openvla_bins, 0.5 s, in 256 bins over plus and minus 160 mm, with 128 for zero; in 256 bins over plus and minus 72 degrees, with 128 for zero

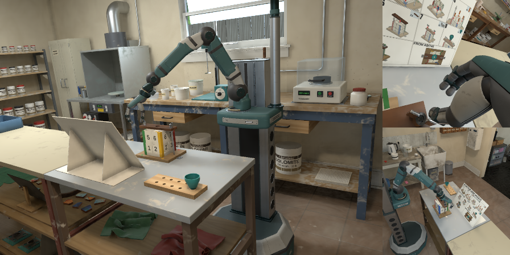R -287 -35 1568, 10 97 22, -99 13 -11, 34, tips 17 24 124, 23 74 125, 6 73 125. Base. Camera 1346, -8 -96 -26

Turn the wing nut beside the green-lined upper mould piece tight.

151 130 115 131 119 127 105 127 125 128 128 128 128 128 128 128 128 128 128
